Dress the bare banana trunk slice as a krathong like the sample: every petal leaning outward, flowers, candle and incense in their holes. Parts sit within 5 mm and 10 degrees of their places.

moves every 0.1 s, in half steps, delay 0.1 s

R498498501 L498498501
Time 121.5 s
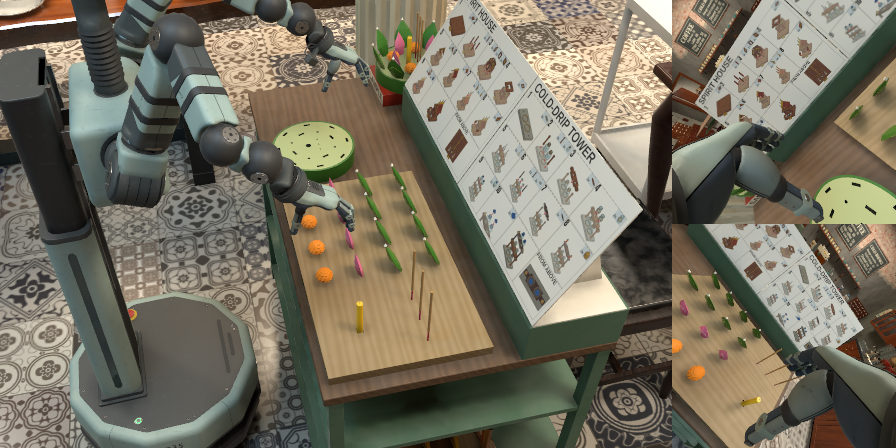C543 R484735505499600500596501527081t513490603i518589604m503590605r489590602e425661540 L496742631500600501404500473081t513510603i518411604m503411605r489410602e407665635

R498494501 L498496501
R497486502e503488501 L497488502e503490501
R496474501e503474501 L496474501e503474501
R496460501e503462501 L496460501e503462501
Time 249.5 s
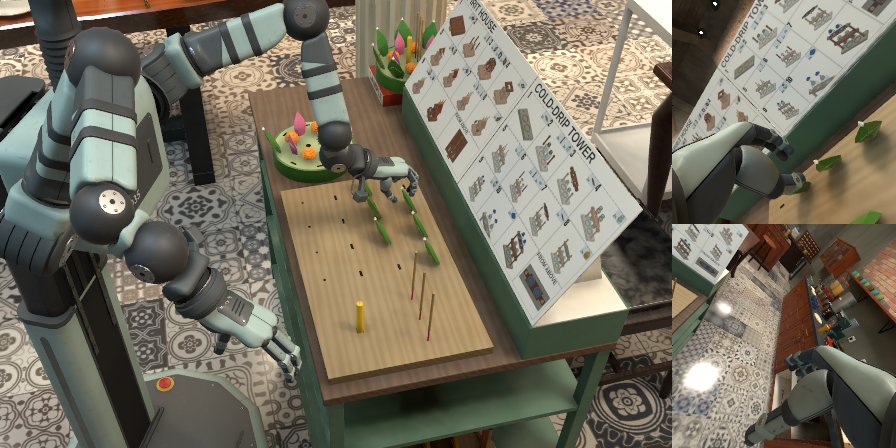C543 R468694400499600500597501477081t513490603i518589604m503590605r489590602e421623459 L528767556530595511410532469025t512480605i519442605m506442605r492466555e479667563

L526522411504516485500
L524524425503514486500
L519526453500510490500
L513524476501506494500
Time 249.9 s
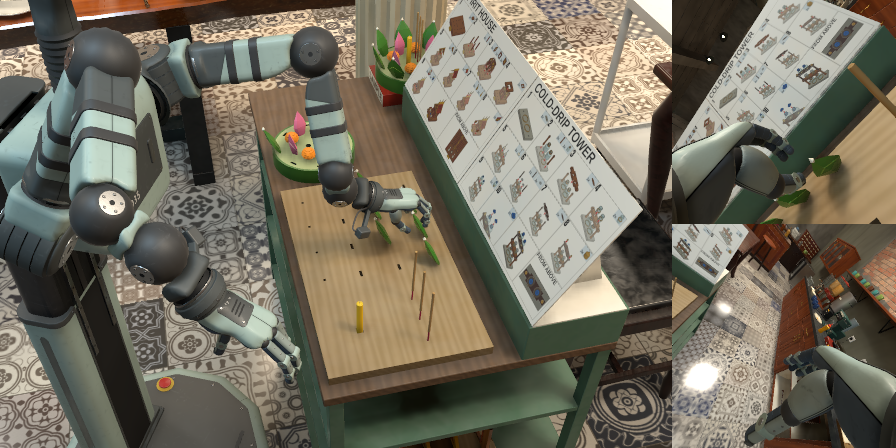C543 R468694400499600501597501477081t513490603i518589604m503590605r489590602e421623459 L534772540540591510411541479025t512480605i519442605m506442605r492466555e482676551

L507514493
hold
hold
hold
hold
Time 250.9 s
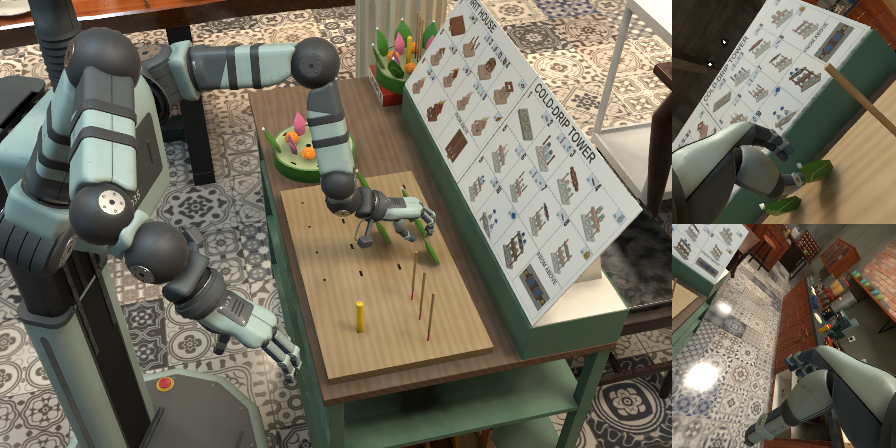C543 R468694400499600501597501477081t513490603i518589604m503590605r489590602e421623459 L535774539540591510411542480025t512480605i519442605m506442605r492466555e482678550

hold
L498500501
L504512502
L509528503
L517542503
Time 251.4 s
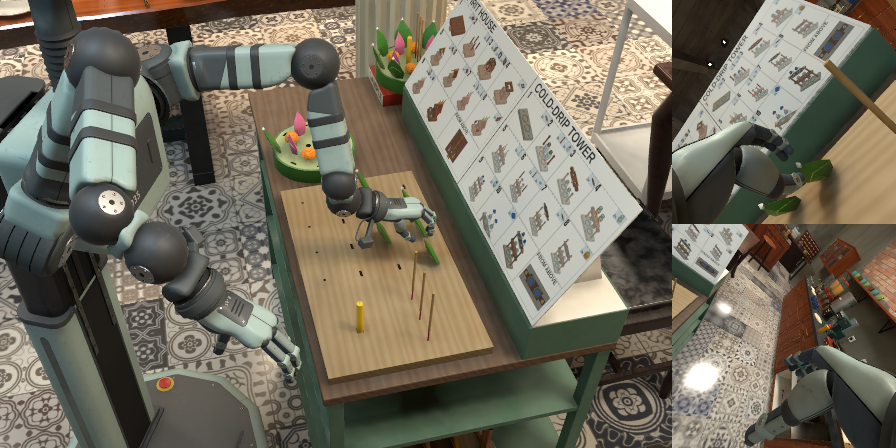C543 R468694400499600501597501477081t513490603i518589604m503590605r489590602e421623459 L536775539540591510411542480025t512480605i519442605m506442605r492466555e482679550

L521548505t501497500i500501500m500501500
L518544505i500499500m499500500
L512532504t501496499i500501500m499501500r500500499
L506516501t500498500m500501500r500499500
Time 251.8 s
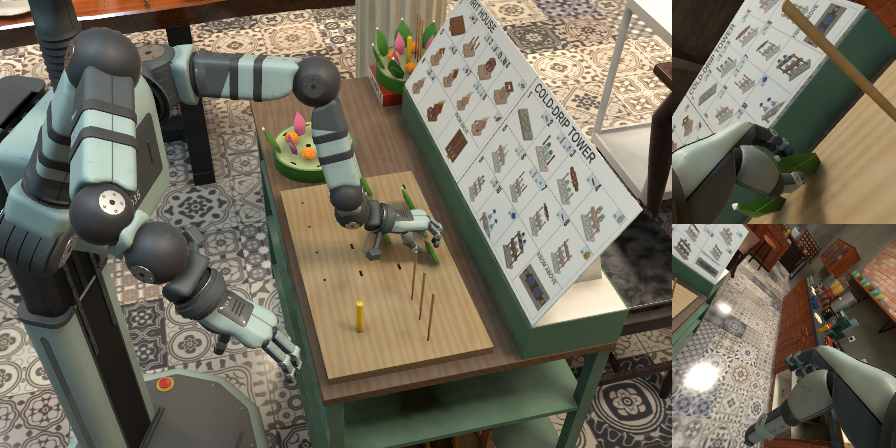C543 R468694400499600501597501477081t513490603i518589604m503590605r489590602e421623459 L540785540540591510411542480023t513478605i519443605m506443605r492466555e482687547

Li500499500m501500500r500499500
Lt500498500i501500500m500501500r500500499
Lt500499500r500501500
Lt500496500i500504500m500504500
Lt500496500m500504500r500500501
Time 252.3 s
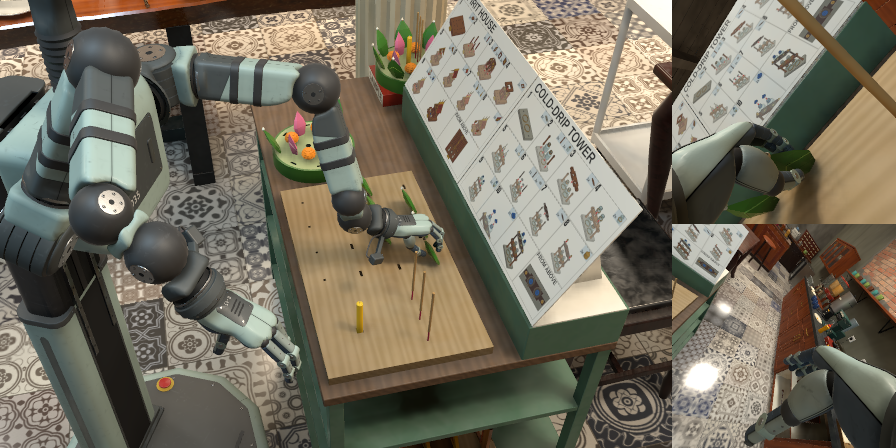C543 R468694400499600501597501477081t513490603i518589604m503590605r489590602e421623459 L541787540540591510411542480019t513475604i520443605m505444605r492466555e482690547

Lt500496500i500504500m500504500
Lt500496500i500504500m500504500
Lt500496500i500504500m500504500
Lt500496500i500504500m500505500
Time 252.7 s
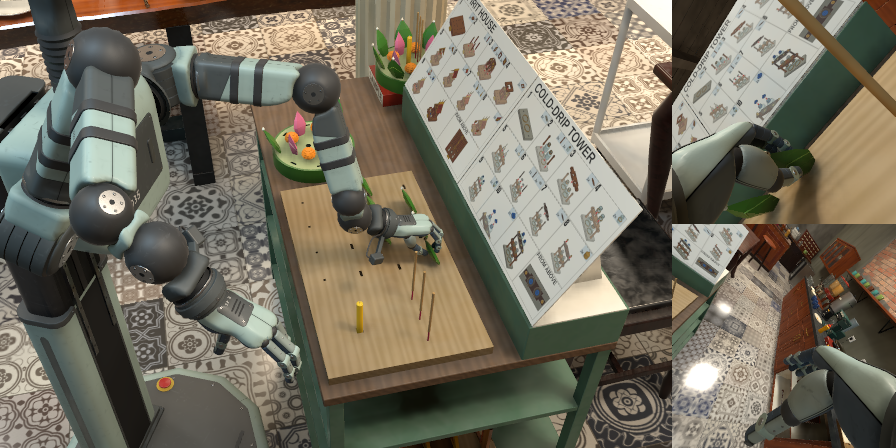C543 R468694400499600500597501477081t513490603i518589604m503590605r489590602e421623459 L541787540540591510411542480010t513471605i520448605m505448605r492466556e482690547

Lt500499500i500501500m500501500
L498496501t500496498m500501499r500500499
L498484501r500500498
L498466501t500494498i500502499m500503499
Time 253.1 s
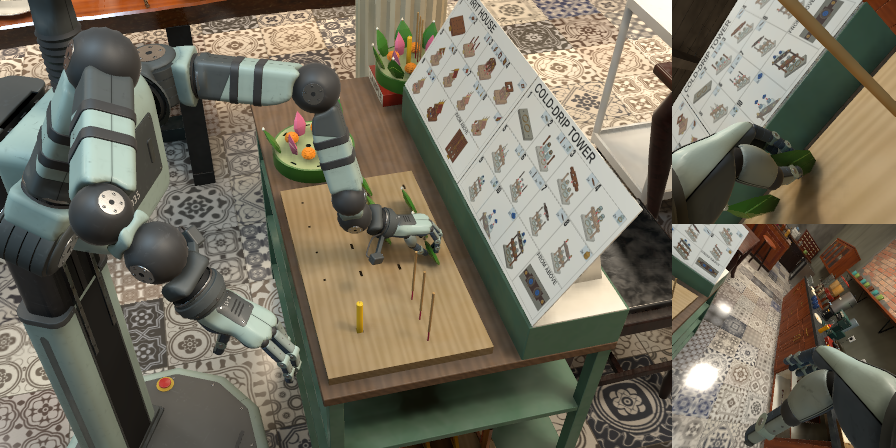C543 R468694400499600501597501477081t513490603i518589604m503590605r489590602e421623459 L541786540540591510411542480009t513470605i520448605m505449605r492466555e482688547

L497440502t500496499r500500498
L493420507500496500500
L489414522500482500500
L482422541500468500500
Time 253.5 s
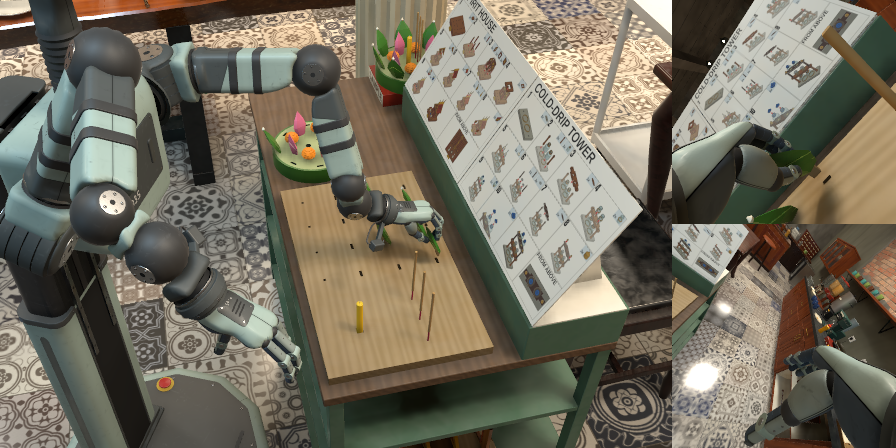C543 R468694400499600501597501477081t513490603i518589604m503590605r489590602e421623459 L541776541540591510412542479008t513470604i520449605m506449606r492466553e482679549

L475436559500460500500
L469450570500458500500
L464466578499460503500e496486519
L459478582499460503500e495478496
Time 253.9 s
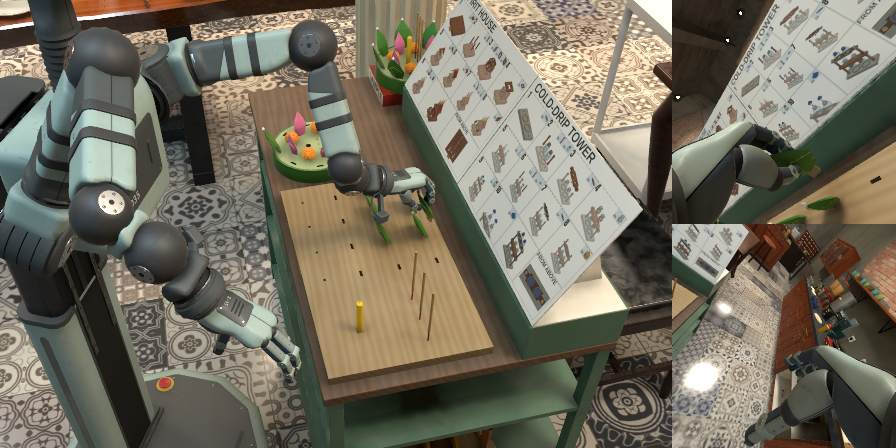C543 R468694400499600501597501477081t513490603i518589604m503590605r489590602e421623459 L536762552537591520420541457008t513470604i520449605m506450606r492466553e481672555

L455486582500460500500e495476475
L454490581500460500500e495478465
L450494579501460502500e494482467
L449494577501460502500e496488481
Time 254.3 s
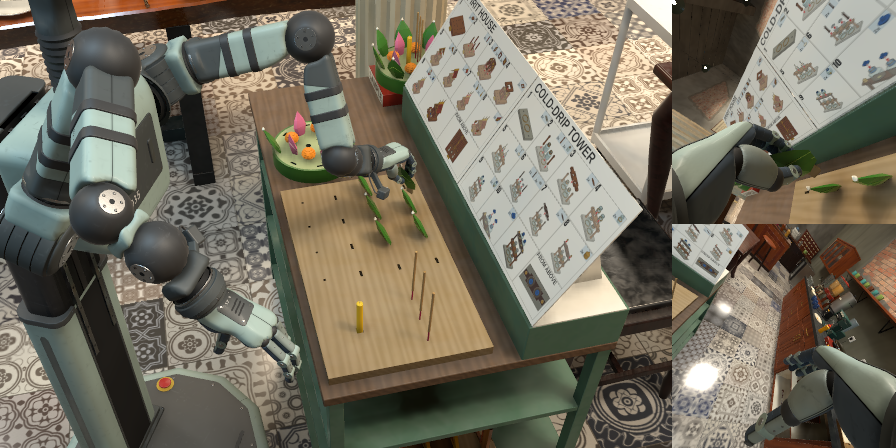C543 R468693400499600500597501477081t513490603i518589604m503590605r489590602e421623459 L527759570529592528435540435008t513470604i520449605m506450605r492466553e480667553

L443496576500460500500e497492492
L442494574498460501500e497492502
L437494570498460501500
L435494567500460500500
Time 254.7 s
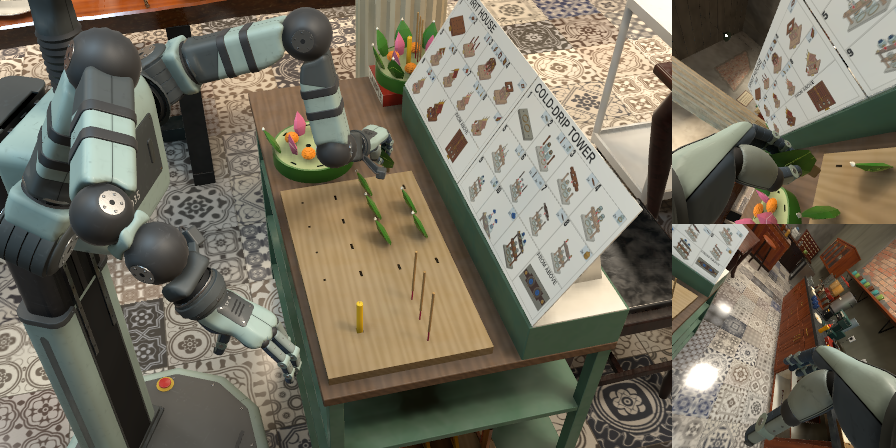C543 R468694400499600501597501477081t513490603i518589604m503590605r489590602e421623459 L514758588518592535459539418008t513470604i520449605m506450605r492466553e479663552

L432496564500460500500e500498524
L430498563498460501500e499496516
L428504562498460501500
L426512558500460500500
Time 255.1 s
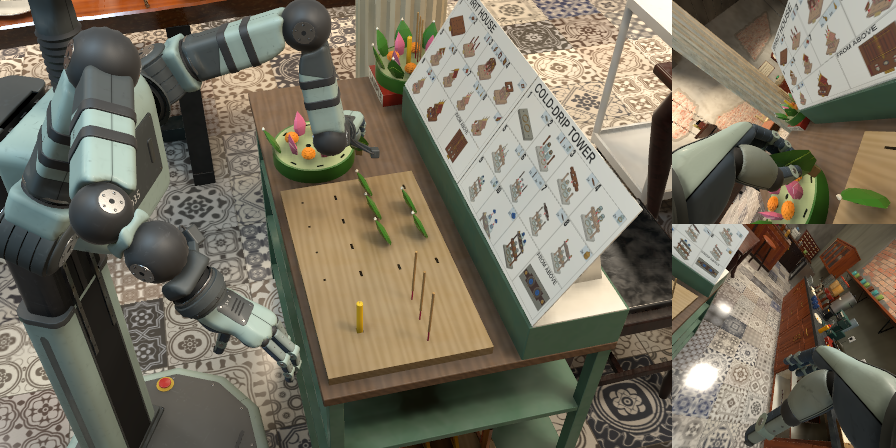C543 R468693400499600500597501477081t513490603i518589604m503590605r489590602e421623459 L499757602507592538485539409008t513470604i520449605m506450605r492466553e478662558

L430528553500460500500
L434542548500460500500
L450558537498464501500
L465566524498472501500
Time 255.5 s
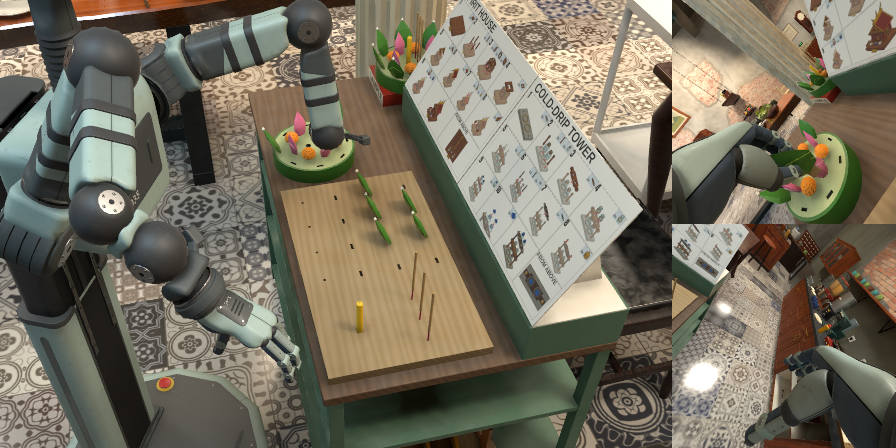C543 R468693400499600500597501477081t513490603i518589604m503590605r489590602e421623459 L485764613496592538512538408008t513470604i520449605m506450605r492466553e480671565

L481558511500484500500
L492542503
L497522499
hold
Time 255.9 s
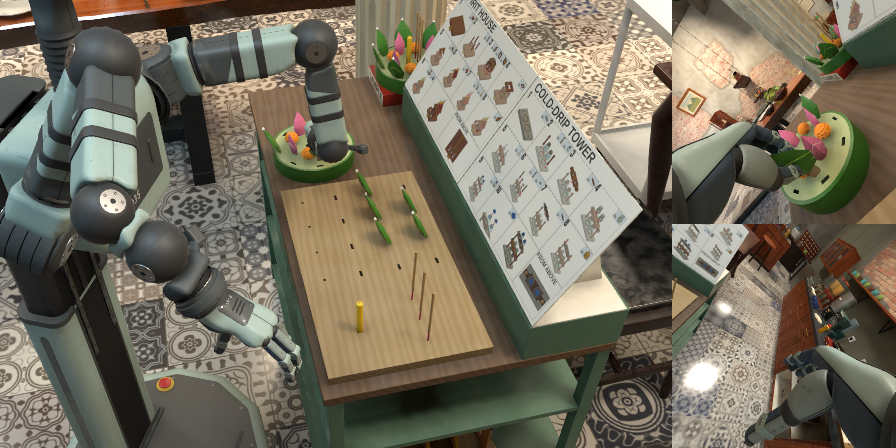C543 R468694400499600500597501477081t513490603i518589604m503590605r489590602e421623459 L481776615492592537521538410008t513470604i520449605m506450605r492466553e481680566

hold
hold
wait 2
L499498498
hold
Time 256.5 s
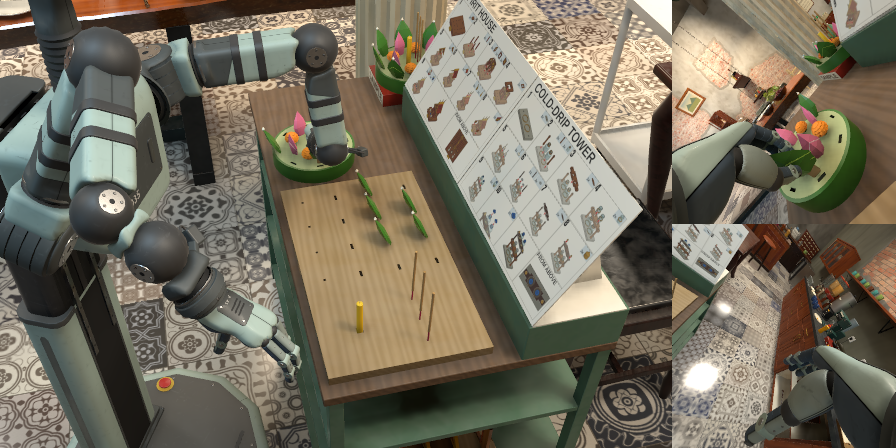C543 R468694400499600500597501477081t513490603i518589604m503590605r489590602e421623459 L481776615492593537520538410008t513470604i520449605m506450605r492466553e481680566

L498498497
hold
hold
hold
L500502500501498504500
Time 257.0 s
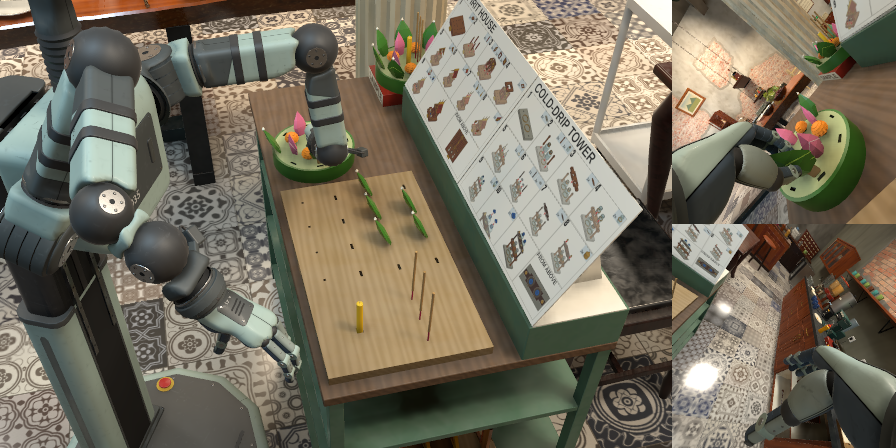C543 R468694400499600500597501477081t513490603i518589604m503590605r489590602e421623459 L481776615492592537520538410008t513470604i520449605m506450605r492466553e481680565

L502506499503498508500
L501508497503500508500
L498508497
L497506499500500500500
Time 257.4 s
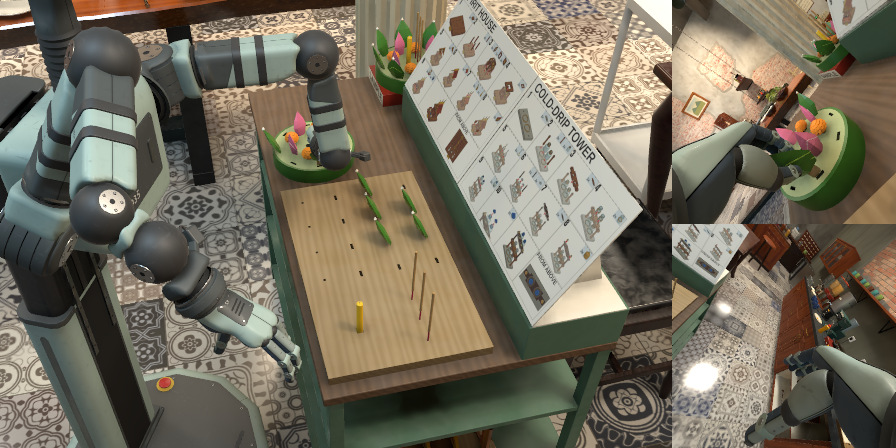C543 R468694400499600500597501477081t513490603i518589604m503590605r489590602e421623459 L482777614488591538519540410008t513470604i520449605m506450605r492466553e482682564

L497506499
L497504499
L499502498
hold
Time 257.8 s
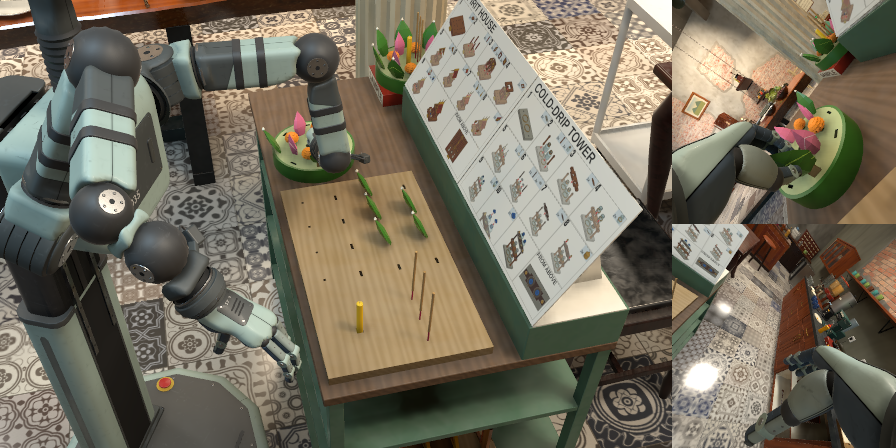C543 R468693400499600500597501477081t513490603i518589604m503590605r489590602e421623459 L482779614488592538520540410008t513470604i520449605m506450605r492466553e482684564

hold
L497500499
hold
hold
L497502499
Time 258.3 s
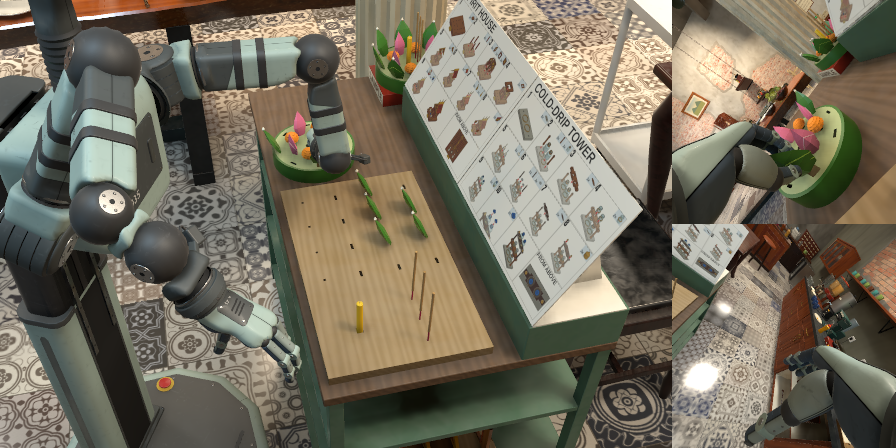C543 R468694400499600500597501477081t513490603i518589604m503590605r489590602e421623459 L482779614488592538519540410008t513470604i520449605m506450605r492466553e482684563

L497504499
L500508500
L500510500
L497510499
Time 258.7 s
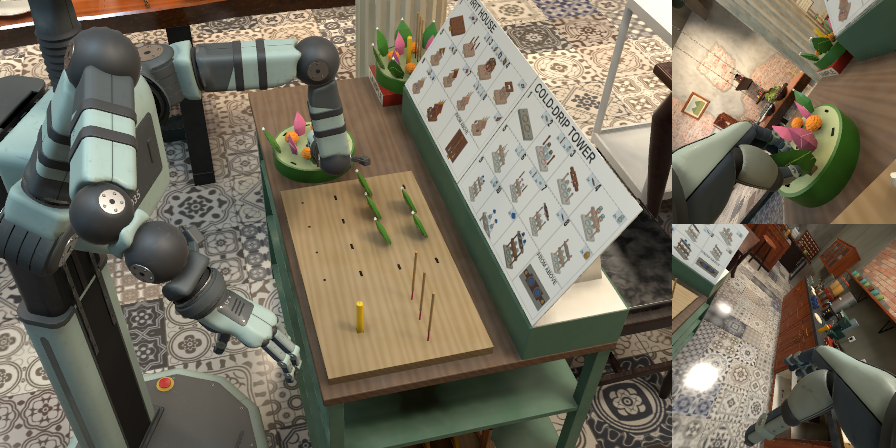C543 R468694400499600500597501477081t513490603i518589604m503590605r489590602e421623459 L482781614488592538519540410008t513470604i520449605m506450605r492466553e482686563

L497506499
L497504499
L497502499t501497499
Lt500499500i500501500m500501500
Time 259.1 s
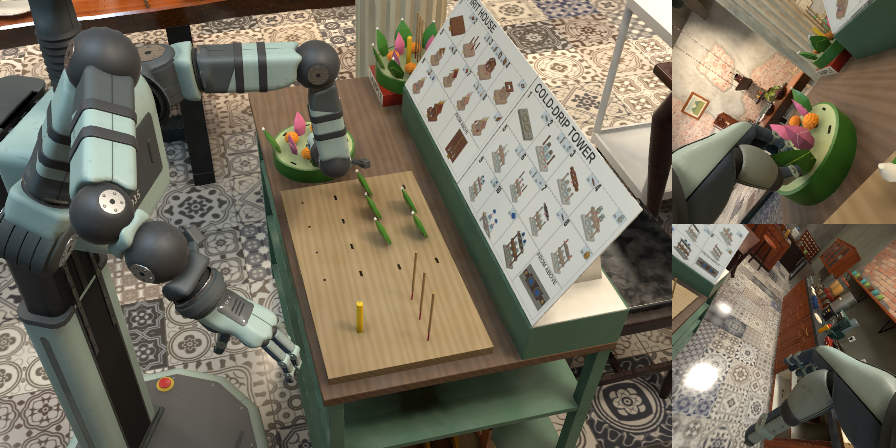C543 R468694400499600500597501477081t513490603i518589604m503590605r489590602e421623459 L482782614488592538519540410008t513470604i520449605m506450605r492466553e482687563

Lt500501500i500499500m500499500
hold
Lt500501500i500498500m500498500
Lt500501500
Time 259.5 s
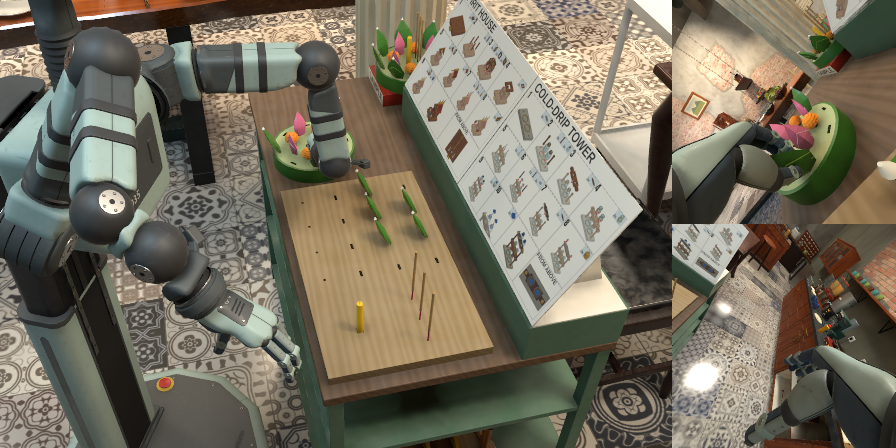C543 R468694400499600500597501477081t513490603i518589604m503590605r489590602e421623459 L482782614488592538519540410010t513471605i520449605m506449606r492466553e482687563

Lt500503500i500497500m500497500
Lt500507500i500494500m500494500r500500501
Lr500500502
Lt500505500
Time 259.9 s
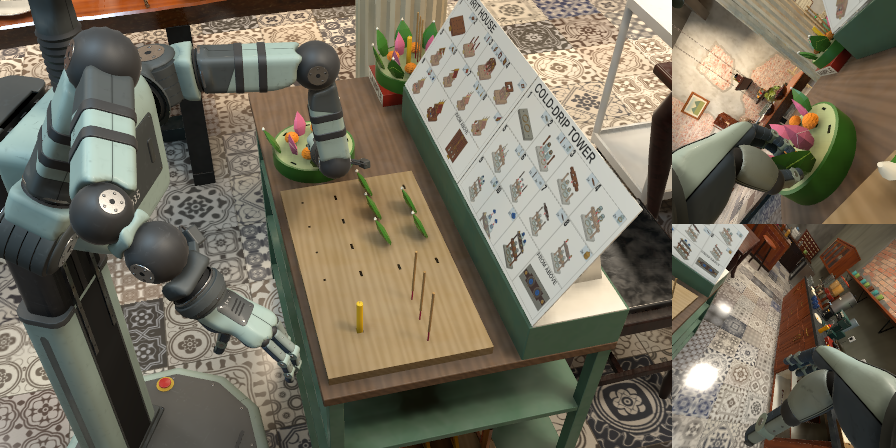C543 R468694400499600500597501477081t513490603i518589604m503590605r489590602e421623459 L482782614488592538519540410021t513476605i520443605m506443606r492466554e482687563

Li500499501
Lr500500501
L499496498i499501500
L500480493
L503460483
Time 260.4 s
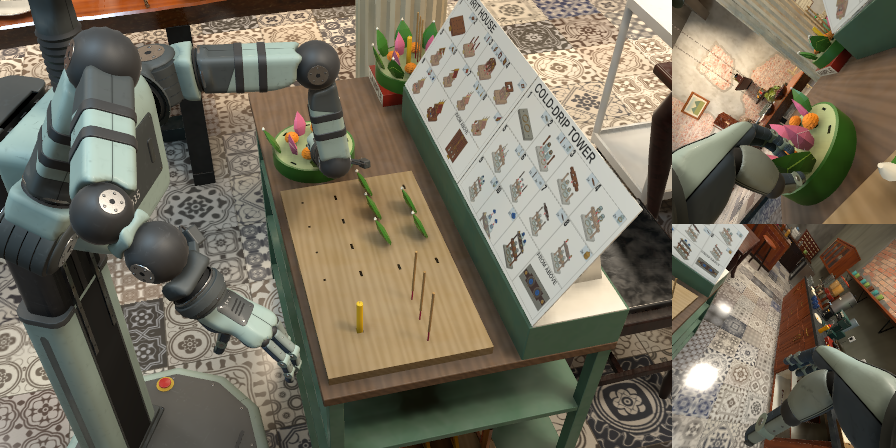C543 R468694400499600500597501477081t513490603i518589604m503590605r489590602e421623459 L482781614488592538519540410024t513479605i520443605m506442606r492466555e482686563

L506444477
L508440473499496498500
L515454473493486497500
L522472475488474496500
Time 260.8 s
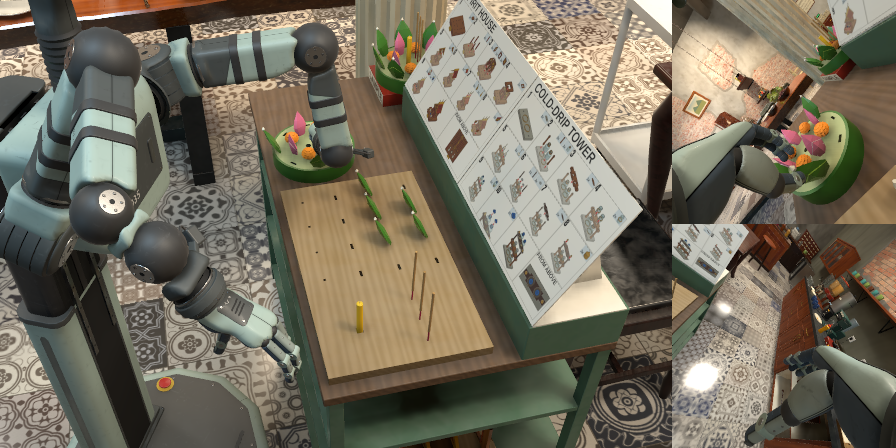C543 R468694400499600500597501477081t513490603i518589604m503590605r489590602e421623459 L484771609488592537522539411024t513479605i520443605m506442606r492466555e482678562

L527484479484468494500
L530490480483466493500
L530492480483464493500
L528494481483464490500
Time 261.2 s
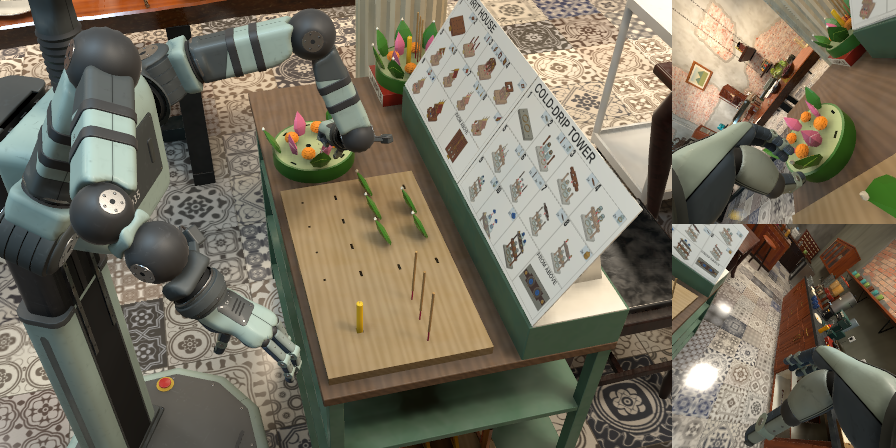C543 R468694400499600500597501477081t513490603i518589604m503590605r489590602e421623459 L491768604485597521547526415024t513479605i520443605m506442606r492466555e480672565

L528496478485466489500
L528498478486466487500
L527498479486466487500
L527498479488464486500
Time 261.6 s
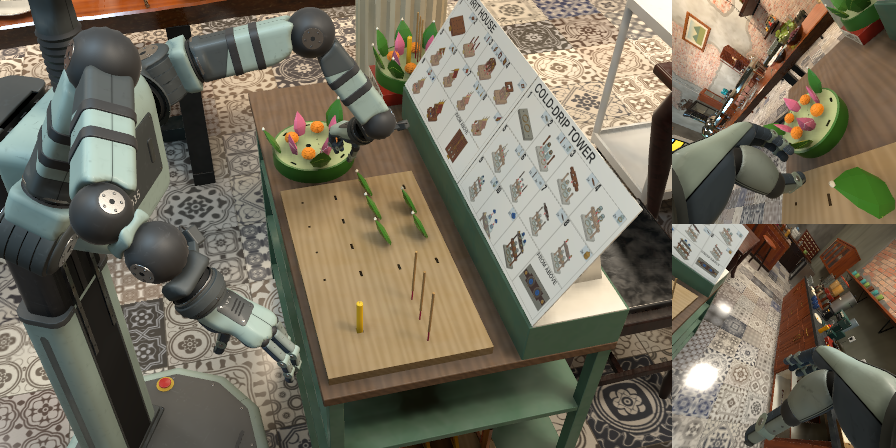C543 R468694400499600500597501477081t513490603i518589604m503590605r489590602e421623459 L496768599489599509566514426024t513479605i520443605m506442606r492466555e480673567

L528498478488466486500
L528500478490466485500
L528500478490466482500
L527500479490464482500
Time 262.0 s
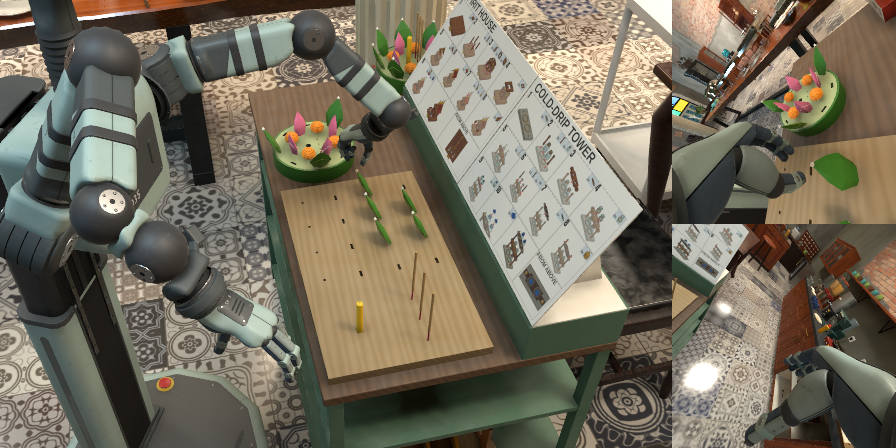C543 R468694400499600500597501477081t513490603i518589604m503590605r489590602e421623459 L504768594500600498585499447024t513479605i520443605m506442606r492466555e480676570

L527500479491464484500
L526502477493466483500
L527502476495466482500
L527502476496466481500
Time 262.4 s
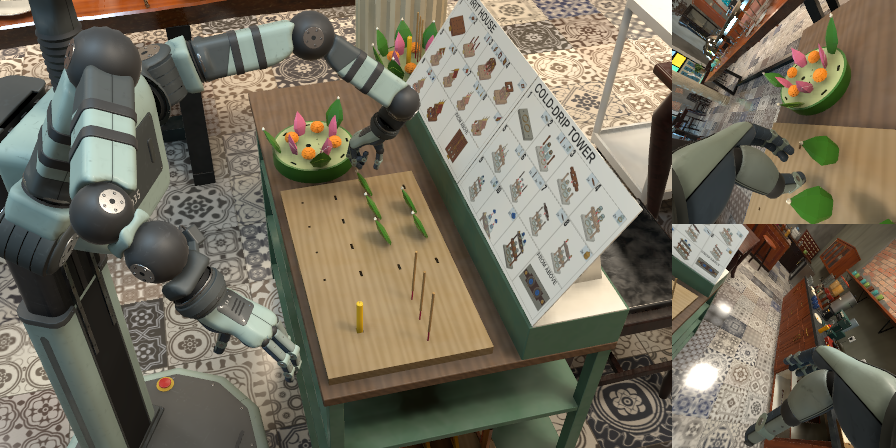C543 R468693400499600500597501477081t513490603i518589604m503590605r489590602e421623459 L511768589514599495594485471024t513479605i520443605m506442606r492466555e479677573

L526504477497466482500
L526504477497464482500
L527504476499464481500
L527506476501466480500
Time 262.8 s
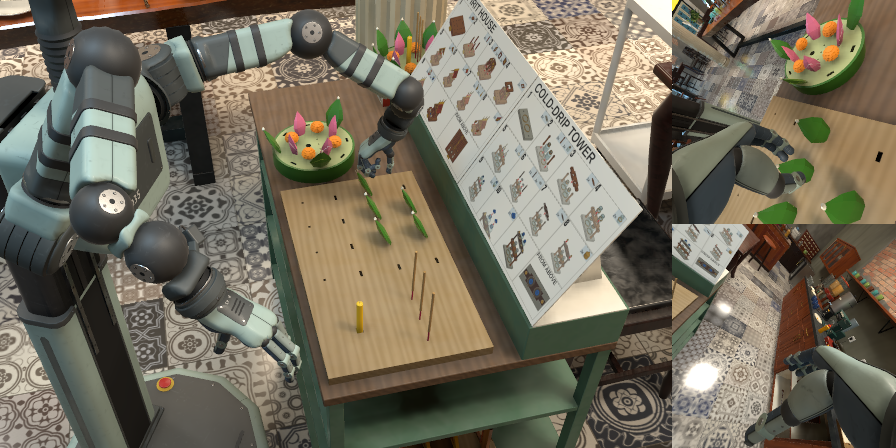C543 R468693400499600500597501477081t513490603i518589604m503590605r489590602e421623459 L517769585526597498596474493024t513479605i520443605m506442606r492466555e478679576

L526510477501466480500
L525512480502466482500
L524514486503474486500
L519518489502482492500
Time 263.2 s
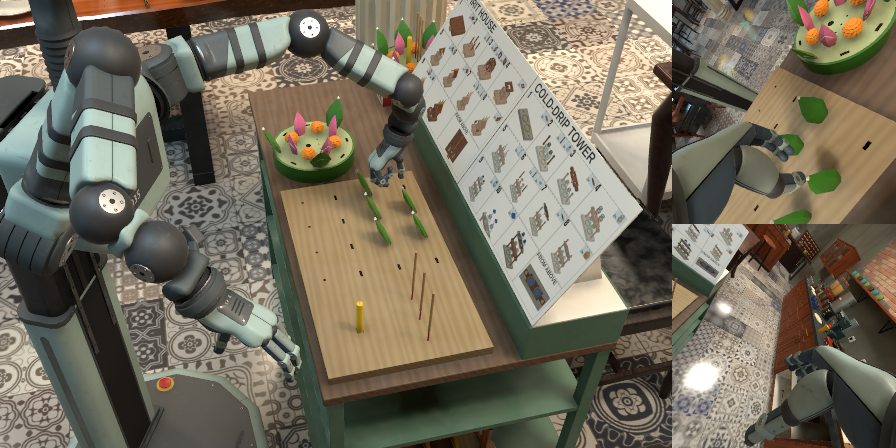C543 R468693400499600500597501477081t513490603i518589604m503590605r489590602e421623459 L524772581539592508590461517024t513479605i520443605m506442606r492466555e477682580

L510512493501492494500
L501504497501498497500
hold
hold
